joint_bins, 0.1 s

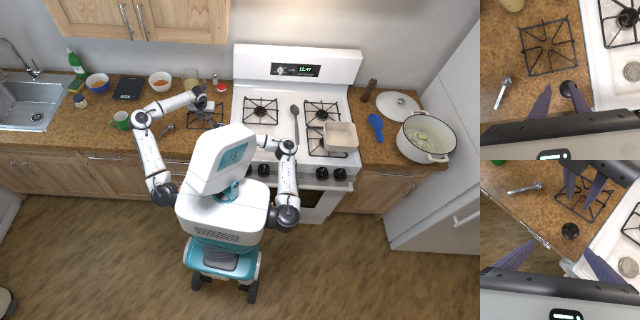R joints 92 -4 -82 88 -111 79 53, 461 179 1045, 38 32 -87, 64 -77 -1, 128. L joints 124 34 -125 83 -72 71 48, 588 245 1063, 25 3 -97, 14 -99 0, 44. Torso joints 388. Base. Camera -389 -131 2216, 55 10 -83, 20 -98 2

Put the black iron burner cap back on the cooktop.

128 128 128 129 128 128 129 255 129 129 128 130 128 128 129 88 128 143 129 130
